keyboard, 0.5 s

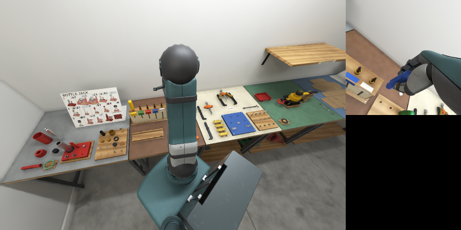R -52 591 658, 0 100 0, -14 0 99, 19, tips 14 30 124, 22 63 126, 4 64 125. Base. Head -46 52. Camera 866, 0 79 62, 100 0 0

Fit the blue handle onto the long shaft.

> a87 r11 s13 q9 x14
